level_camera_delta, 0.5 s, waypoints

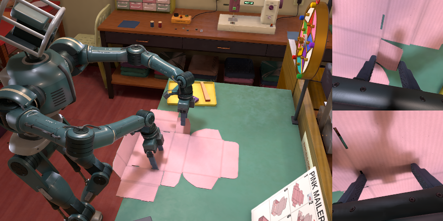R -41 972 966, 22 97 -4, 19 0 98, 101. L 78 924 1163, 0 100 -5, 20 5 98, 51. Base. Camera 1848, 0 60 80, 100 1 0

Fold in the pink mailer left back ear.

R500517499500500501501 L488491427477501505499 B500500500
